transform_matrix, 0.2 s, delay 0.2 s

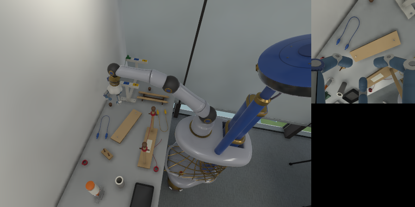R 667 10 280, 8 8 -99, -96 -26 -9, 46, tips 0 -31 133, 27 15 132, -27 15 133. Base. Camera 308 679 1175, 8 -62 -78, -98 -19 5
matrix: 0.266 -0.961 0.075 0.667 -0.962 -0.259 0.084 0.010 -0.061 -0.095 -0.994 0.280; gripper: 0.046; thumb: 0.000 -0.031 0.133; index: 0.027 0.015 0.132; middle: -0.027 0.015 0.133
base: 0.000 0.000 0.000

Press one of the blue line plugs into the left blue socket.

matrix: 0.266 -0.961 0.075 0.667 -0.962 -0.259 0.083 0.010 -0.061 -0.095 -0.994 0.280; middle: -0.027 0.016 0.133
base: 0.000 0.083 0.000
